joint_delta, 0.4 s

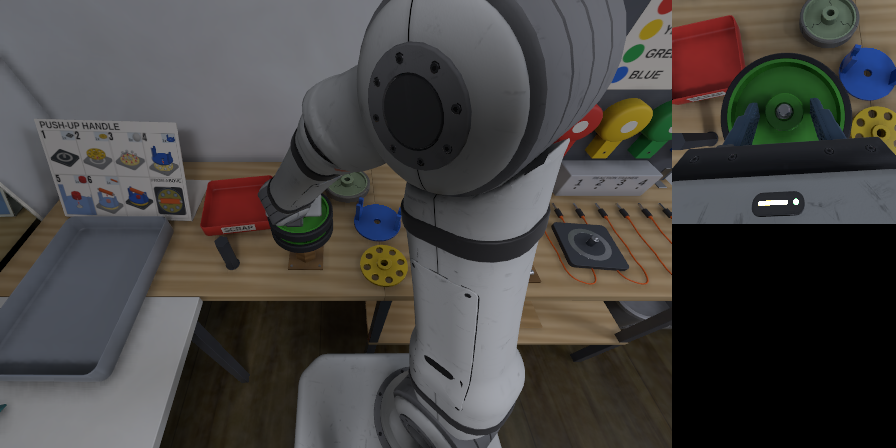R joints -40 12 133 -84 23 -64, 477 235 212, 63 1 -78, 2 -100 0, 60. Torso joints 517. Base. Camera 0 150 742, 63 0 -78, -1 -100 0

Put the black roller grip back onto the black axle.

R485463454715528272500 B500500500
